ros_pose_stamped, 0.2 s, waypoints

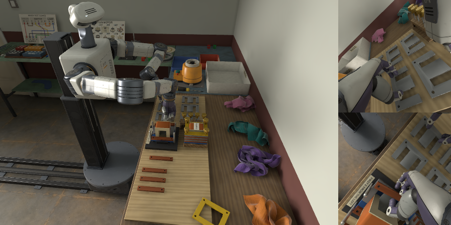R 467 -179 62, 0 -72 -69, -5 69 -72, 17, tips 17 25 106, 18 69 108, 6 44 71, -10 41 62, -22 40 56. L 452 44 57, 4 0 -100, -100 -7 -4, 42, tips 15 -19 124, 24 -75 125, 6 -76 125, -10 -40 66, -21 -39 59. Base. Camera 590 -1033 807, -9 79 -61, 99 10 -2
right_pose: {position: {x: 0.4675, y: -0.1787, z: 0.0625}, orientation: {x: 0.022, y: -0.919, z: 0.394, w: 0.010}}
right_gripper: {position: 0.0171}
right_thumb: {thumb_x: 0.0174, thumb_y: 0.0246, thumb_z: 0.1064}
right_index: {index_x: 0.0175, index_y: 0.0693, index_z: 0.1082}
right_middle: {middle_x: 0.0063, middle_y: 0.0440, middle_z: 0.0708}
right_ring: {ring_x: -0.0096, ring_y: 0.0407, ring_z: 0.0618}
right_little: {little_x: -0.0218, little_y: 0.0396, little_z: 0.0561}
left_pose: {position: {x: 0.4517, y: 0.0445, z: 0.0571}, orientation: {x: -0.731, y: 0.682, z: -0.012, w: 0.014}}
left_gripper: {position: 0.0416}
left_thumb: {thumb_x: 0.0150, thumb_y: -0.0187, thumb_z: 0.1243}
left_index: {index_x: 0.0237, index_y: -0.0750, index_z: 0.1252}
left_middle: {middle_x: 0.0062, middle_y: -0.0755, middle_z: 0.1250}
left_ring: {ring_x: -0.0097, ring_y: -0.0401, ring_z: 0.0662}
left_little: {little_x: -0.0213, little_y: -0.0392, little_z: 0.0594}
base: {forward: 0.0000, left: 0.0000, turn_left: 0.000}

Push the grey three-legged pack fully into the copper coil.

right_pose: {position: {x: 0.4670, y: -0.1778, z: 0.0625}, orientation: {x: 0.022, y: -0.919, z: 0.394, w: 0.011}}
right_gripper: {position: 0.0170}
right_thumb: {thumb_x: 0.0174, thumb_y: 0.0245, thumb_z: 0.1067}
right_index: {index_x: 0.0178, index_y: 0.0691, index_z: 0.1082}
right_middle: {middle_x: 0.0063, middle_y: 0.0439, middle_z: 0.0729}
right_ring: {ring_x: -0.0096, ring_y: 0.0407, ring_z: 0.0643}
right_little: {little_x: -0.0215, little_y: 0.0396, little_z: 0.0580}
left_pose: {position: {x: 0.4515, y: 0.0442, z: 0.0573}, orientation: {x: -0.731, y: 0.682, z: -0.012, w: 0.014}}
left_gripper: {position: 0.0417}
left_thumb: {thumb_x: 0.0152, thumb_y: -0.0183, thumb_z: 0.1243}
left_index: {index_x: 0.0237, index_y: -0.0749, index_z: 0.1252}
left_ring: {ring_x: -0.0098, ring_y: -0.0401, ring_z: 0.0656}
left_little: {little_x: -0.0208, little_y: -0.0392, little_z: 0.0590}
